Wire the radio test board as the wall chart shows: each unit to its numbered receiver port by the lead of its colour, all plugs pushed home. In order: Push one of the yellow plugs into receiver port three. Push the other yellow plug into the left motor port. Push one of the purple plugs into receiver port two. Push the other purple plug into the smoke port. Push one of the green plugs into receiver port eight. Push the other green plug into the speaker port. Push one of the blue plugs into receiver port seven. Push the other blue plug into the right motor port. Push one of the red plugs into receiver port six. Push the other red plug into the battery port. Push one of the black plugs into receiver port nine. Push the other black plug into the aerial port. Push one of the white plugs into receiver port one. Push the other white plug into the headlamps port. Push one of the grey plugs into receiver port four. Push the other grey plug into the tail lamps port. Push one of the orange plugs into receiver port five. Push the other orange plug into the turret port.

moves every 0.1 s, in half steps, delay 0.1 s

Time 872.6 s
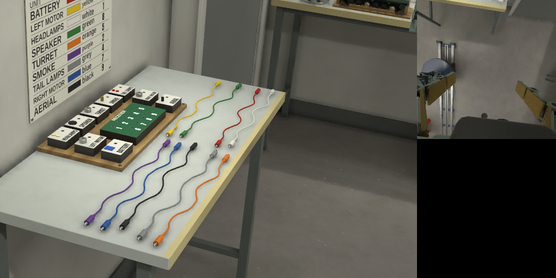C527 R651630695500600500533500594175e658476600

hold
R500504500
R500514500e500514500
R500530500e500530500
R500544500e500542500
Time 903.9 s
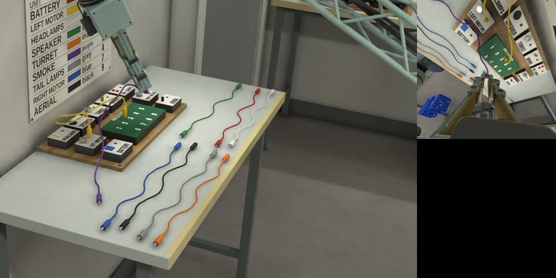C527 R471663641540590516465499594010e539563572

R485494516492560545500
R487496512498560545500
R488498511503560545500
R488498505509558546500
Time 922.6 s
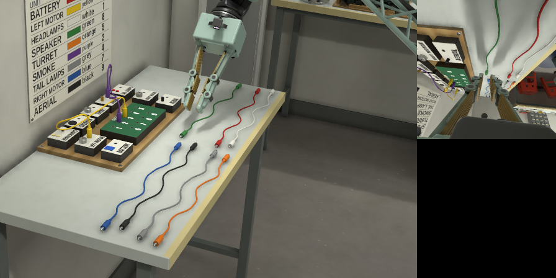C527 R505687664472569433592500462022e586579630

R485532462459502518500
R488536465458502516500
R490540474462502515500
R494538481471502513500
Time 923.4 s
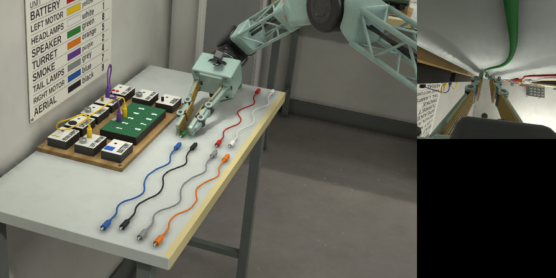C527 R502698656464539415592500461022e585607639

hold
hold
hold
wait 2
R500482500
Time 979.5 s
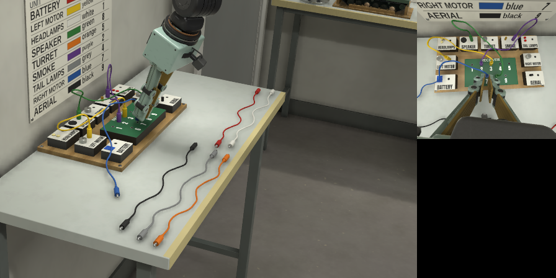C527 R474685645466592519549500587010e571527576

R500520500
R500522500
R500524500
R500518500
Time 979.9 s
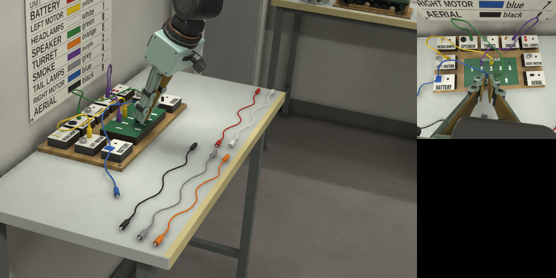C527 R474687645465592520549500587010e570528576

hold
R501506499
R500500497
R499498499
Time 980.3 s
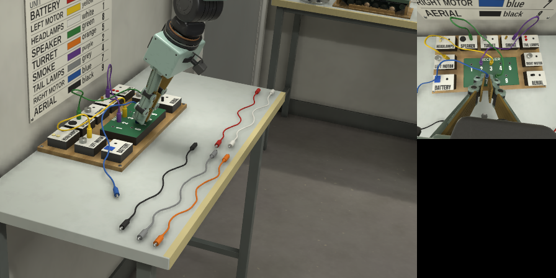C527 R474687645466592519549500587010e570528576

hold
hold
R499498499500500503510
R501496499500500500508
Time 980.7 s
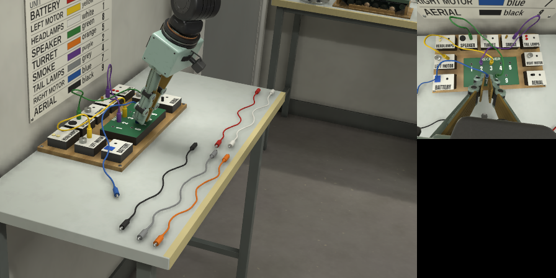C527 R474687645466592519549500587010e570528576

R503478497500500500500
R507458493
R512432484499502499500
R511420474497506494500
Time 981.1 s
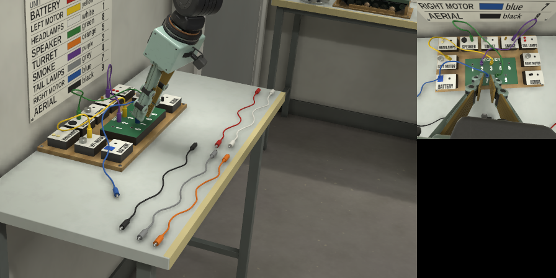C527 R474683644466592519549500587020e572525575

R501426453489514485500
R490444436484522477500
R481464423479530468504
R477474413473538465500
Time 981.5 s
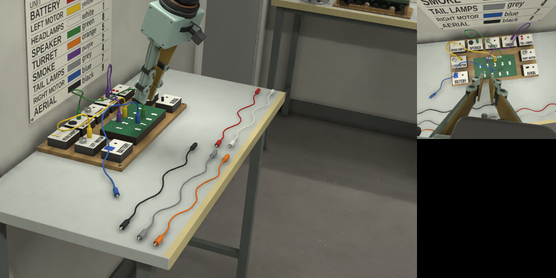C527 R475667633478596515559501581018e572519564

R472492409468540464500
R471502405465540467500
R471510405460540468500
R471518405457542471500
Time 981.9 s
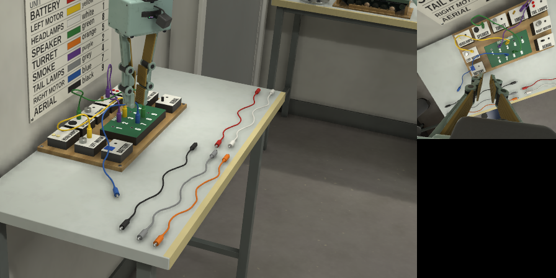C527 R469664614503600496580500560022e558532564

R472532407454542477500
R476544405453540481500
R479556417460534485500
R483566431468524491500
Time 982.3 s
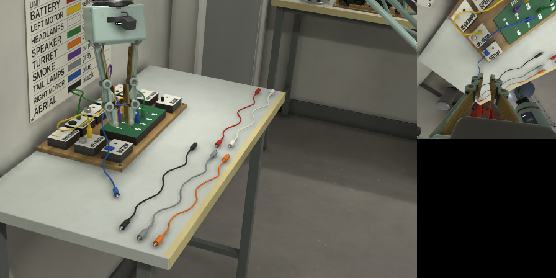C527 R464671594513593466594499534022e547549569

R491562454479514498500
R495554480
R497538494
R500524500
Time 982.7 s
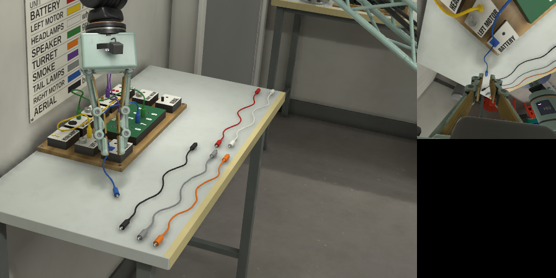C527 R462682586513589455596499527022e543555571

R501510499
R500504500
hold
hold
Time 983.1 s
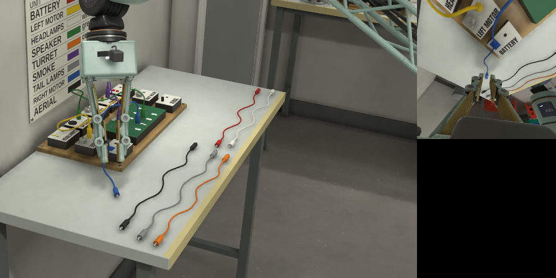C527 R462685586512588455597500526022e543557572

hold
R503502492492500497500
R505506485480500493500
R505516479471500492500
R508522474464498490500
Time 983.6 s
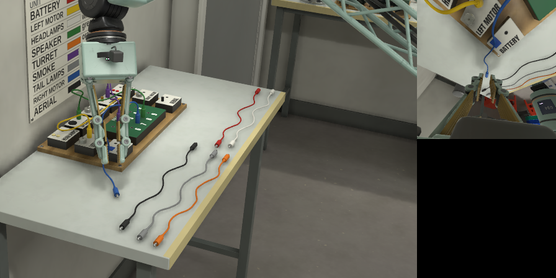C527 R462685584514584448597500526022e541564576

R508532471460498488500
R508538474460500488500
R508540482465500491500
R505538490472500493500
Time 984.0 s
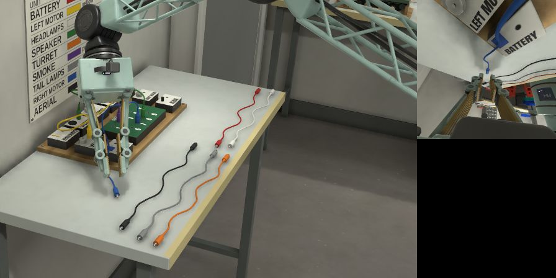C527 R464691579520569431596499527022e536580582

R500532494482500495500
R500524497
R500512497
R500504500499502501500
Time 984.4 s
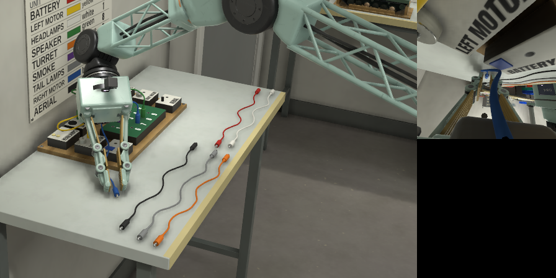C527 R464697577523559423596499528022e534595586

R500504500
R500504500500500500478
R500504500
hold
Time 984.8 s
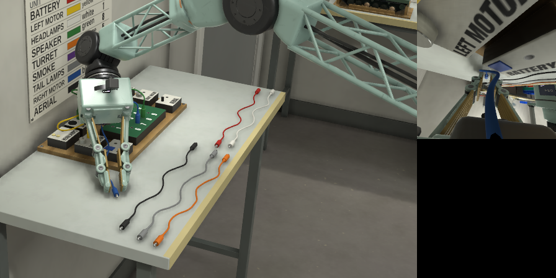C527 R464697577522558422596500527022e534595586

hold
hold
hold
R501480501
R501454504
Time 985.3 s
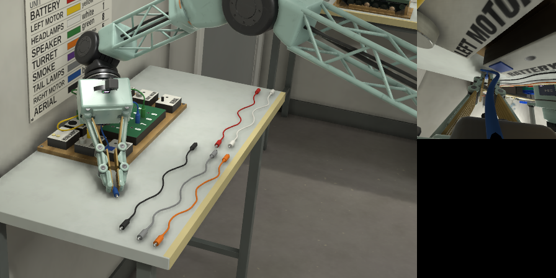C527 R464698577522558422596500527010e534595586

R501424518504500502500
R501410537510498502500
R501404564525490507500
R500414584539482513500
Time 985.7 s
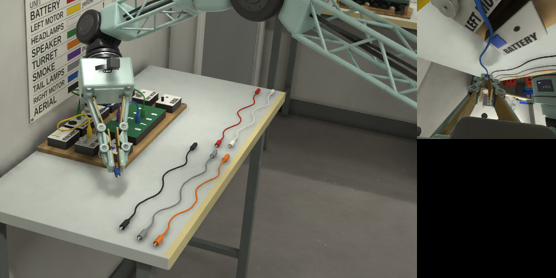C527 R464684581522561424596500527010e537586586

R500428595552472518500
R501442596558466523500
R501454594560464527500
R504464594559462530500
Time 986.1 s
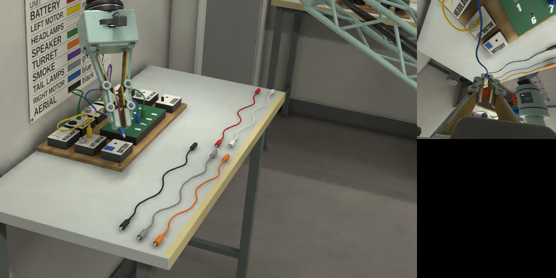C527 R465668600523584450590501543010e542568581

R507476591556462535500
R510482588553462538500
R513486588549464539500
R513492586545466540500
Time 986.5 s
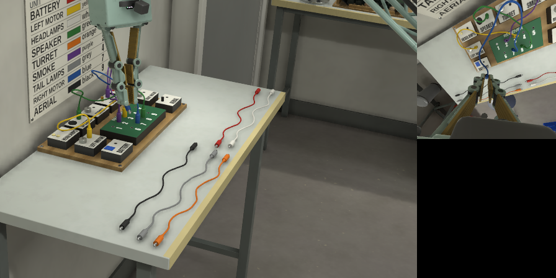C527 R467663622506599491573502568010e558536570

R516496586539466540500
R517496587533466543500
R517498582528468540500
R515500570521474532500
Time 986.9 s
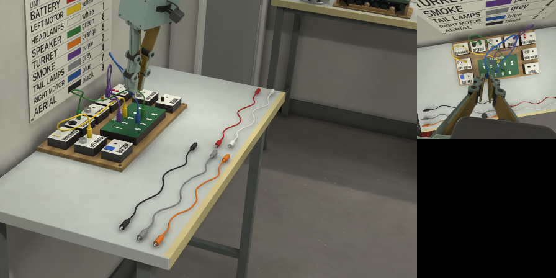C527 R470662640477596514554501584010e574521569

R513502561516478526500
R510504556512480522500
R510504550508482520500
R509504549508484517500
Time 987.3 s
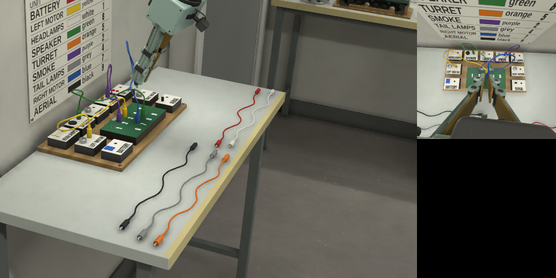C527 R472662652458589518539500592010e581519576

R509506551506482516500
R507508558505480514500
R506510581502472514500
R506512602501464513500
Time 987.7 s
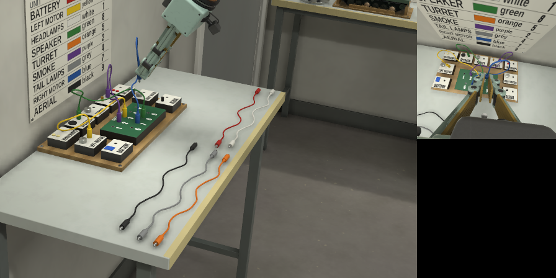C527 R474663664447584515526499596010e585523586

R504516615499460511500
R500520616500460508500
R499532606500462506500
R500544589500464506500
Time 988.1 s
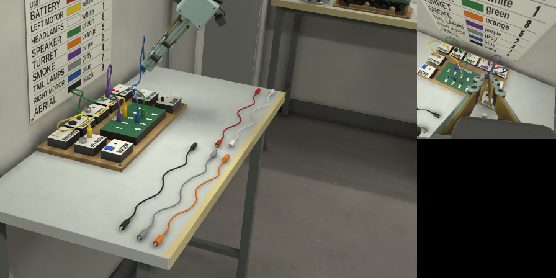C527 R475666687443582498498500600010e586544609

R500552562501474507500
R499556528
R498546507503498506500
R499530499
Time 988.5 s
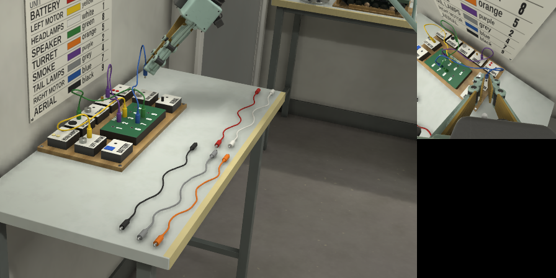C527 R475675698443581488481501598010e585559619

R501514499
hold
R499504499500500497500
hold
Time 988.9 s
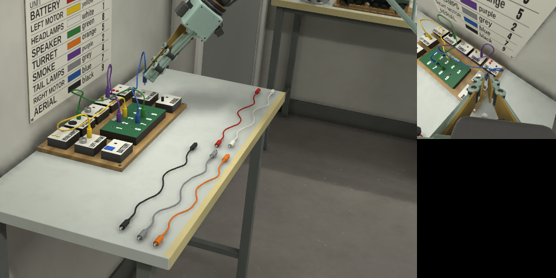C527 R475679698441580489482500598010e585560620

hold
hold
hold
R501508501
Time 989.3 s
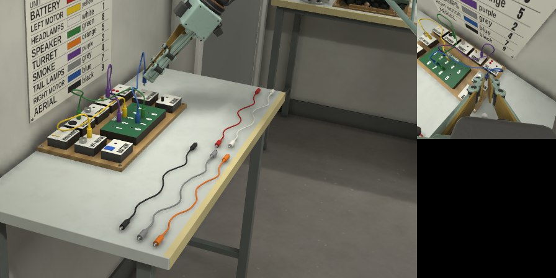C527 R475680698442581489482500598010e584560620

R500516503
R500520503
R500520500
R500516500
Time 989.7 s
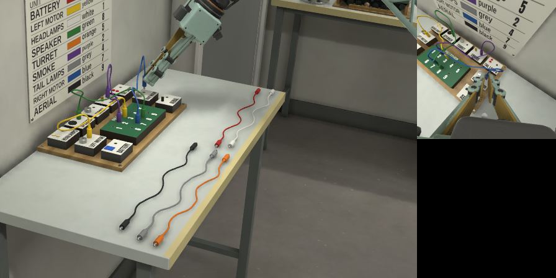C527 R475683698442581489482500598010e584562621

R500514500
R500514500
R500514500
R500516500
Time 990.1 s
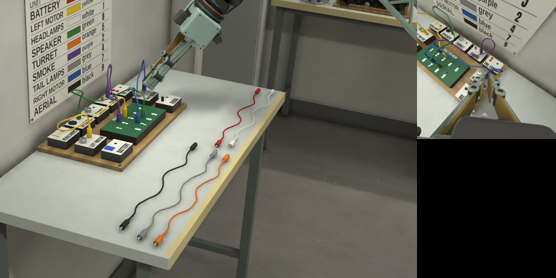C527 R475686698442581489482500598010e584563621

R500520500
R500522500
R500524500
hold
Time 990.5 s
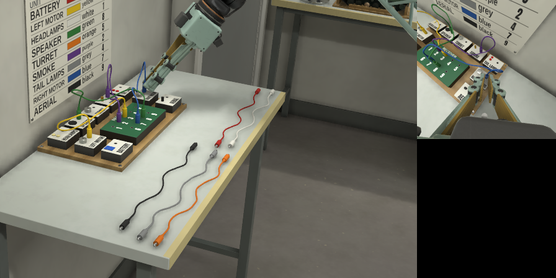C527 R475687698441580489482500598010e584564622

R501512499
R500506497
R500498497
R501496499
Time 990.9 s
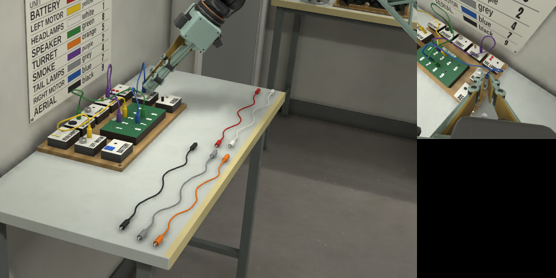C527 R475687698442581490482500598010e583564621

R500496500500500500500
hold
hold
R500498500500500500510
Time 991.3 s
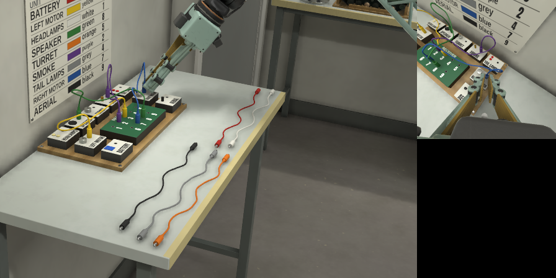C527 R475687698442581490482500598010e584564621

R503496500500500500508
R513480502
R525460504
R542430508
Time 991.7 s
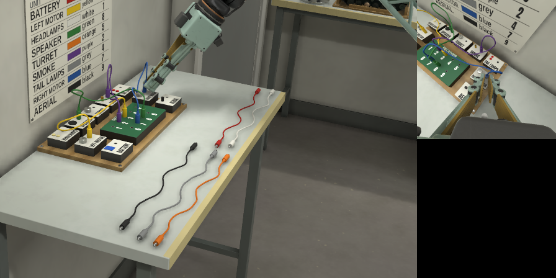C527 R477685698442581490482499598010e585561621

R556416511500496497500
R564418514502484482500
R567424517506472465504
R570442520512464454500
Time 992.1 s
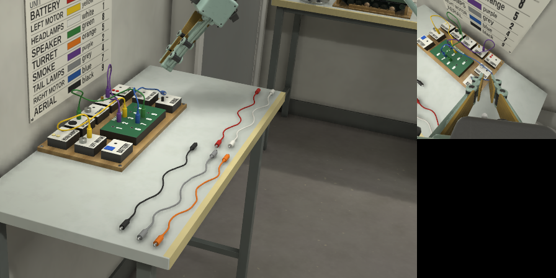C527 R490667701451587487472499596018e591553619

R574468525518460448500
R574488525522458447500
R572494523527458446500
R573500521531458448500
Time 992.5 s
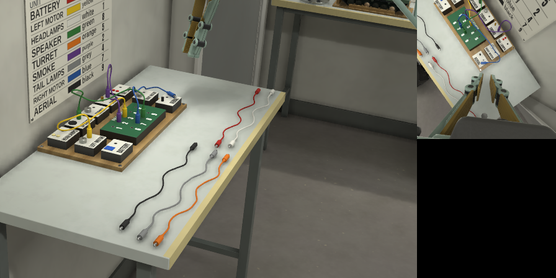C527 R505662706486599493445498584022e584557617

R575504521536458451500
R580504519541458452500
R580508519545458457500
R578516518544460462500
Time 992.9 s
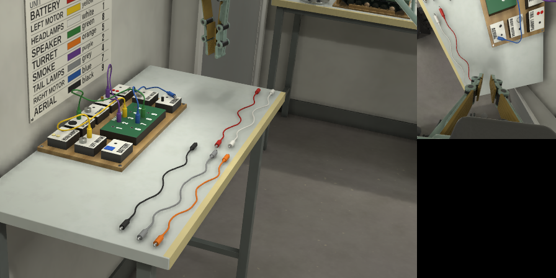C527 R521663711514597520422498563022e581546607

R577522516544462468500
R569528513540468472500
R560534510535472479500
R556542511529478484500
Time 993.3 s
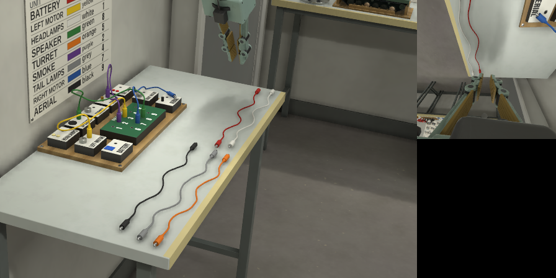C527 R536669714522584549409499542022e583534597

R552556510522484488500
R541566509515488492500
R524564505
R510550502
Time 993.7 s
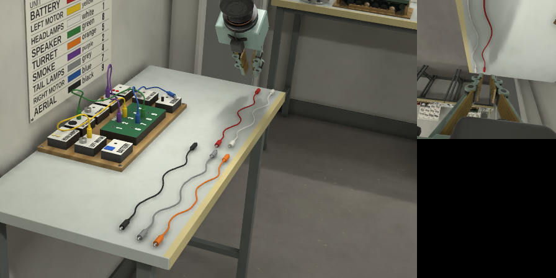C527 R545679716521577560406499534022e584534598

R503532500
R503518500
R501506499
hold
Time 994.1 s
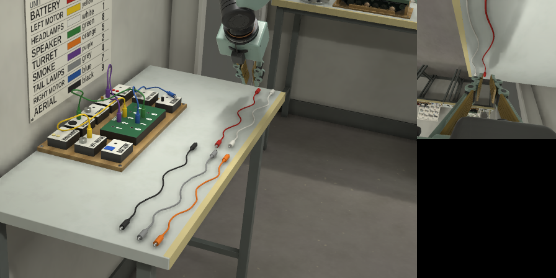C527 R545685716521577561406500534022e582538601

hold
hold
R500480500
R500456500
R497430500496508501500
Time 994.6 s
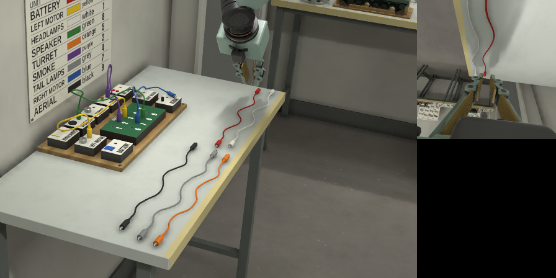C527 R545683716521577561406500534022e582538600

R492422500491518502500
R475434496487534506500
R455452489483546510500
R439474483478554512500
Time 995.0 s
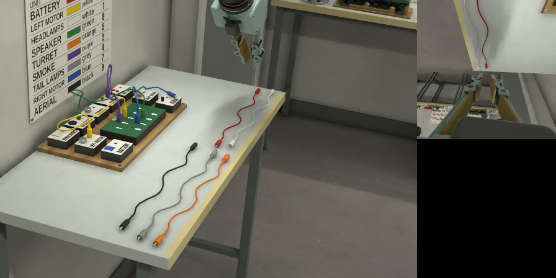C527 R540667715529583548415498553022e582536598

R432486478478558515500
R423494475479560519500
R422500474482562522500
R423502472486562523500
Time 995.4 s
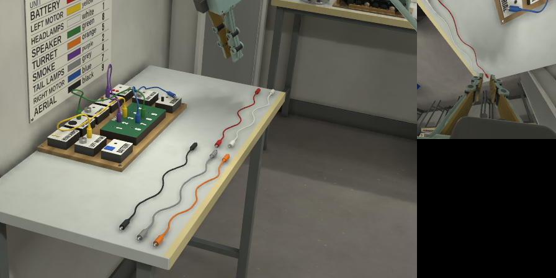C527 R525664710532592522446499584022e573554607

R425504471487562525500
R424502469490562528500
R424504469492562529500
R424504467494562529500
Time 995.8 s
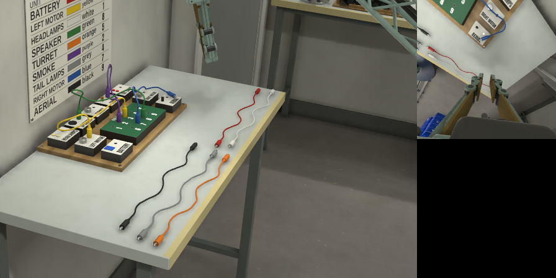C527 R511664705522597506483498598022e570565611

R424506467499562531500
R428504465503556530500
R434502466503548527500
R442506472503538521500
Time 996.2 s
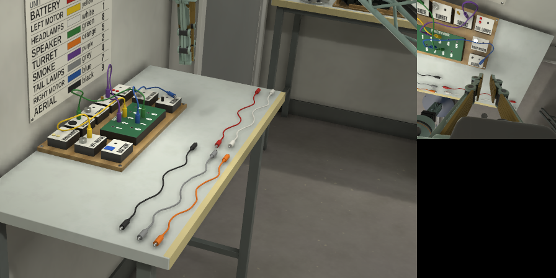C527 R495665697503600501529499596022e570562609

R453510478503528516500
R471510486502516511500
R486510494
hold
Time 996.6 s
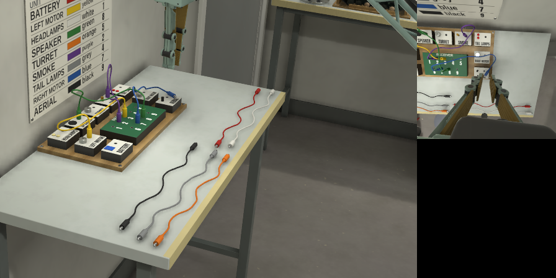C527 R488667693496600503542499591022e570558606

hold
R500500500
hold
hold
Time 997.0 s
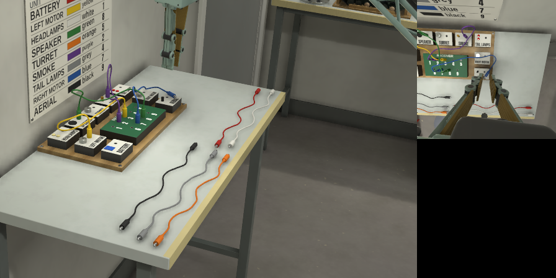C527 R488667693495600502542500591022e570558606

hold
R501506501499510499500
R501512501499520499500
R503522500497532497500
